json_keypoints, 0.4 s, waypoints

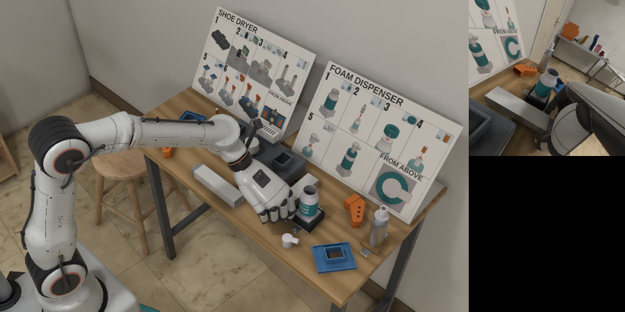R 595 -229 824, 17 0 -99, 0 -100 0, 31, tips 21 30 176, 22 103 178, 9 62 105, -14 57 94, -31 55 85. Base. Camera -96 -792 1966, 48 50 -72, 70 -72 -3
{"arm": {"points": [574.5, -229.0, 942.3, 594.5, -203.8, 824.0, 594.7, -254.4, 824.0], "thumb": [21.5, 30.3, 176.3], "index": [21.7, 102.9, 177.7], "middle": [9.2, 61.5, 105.2], "ring": [-13.8, 57.3, 93.8], "little": [-30.5, 55.4, 84.9]}, "base": [0.0, 0.0, 0.000]}

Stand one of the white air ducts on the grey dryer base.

{"arm": {"points": [574.3, -229.6, 942.3, 594.4, -210.0, 824.0, 594.5, -249.4, 824.1], "thumb": [21.5, 39.9, 176.2], "index": [21.7, 93.8, 177.7], "middle": [9.2, 61.6, 105.4], "ring": [-13.7, 57.3, 94.0], "little": [-30.3, 55.4, 85.0]}, "base": [0.0, -0.1, 0.000]}
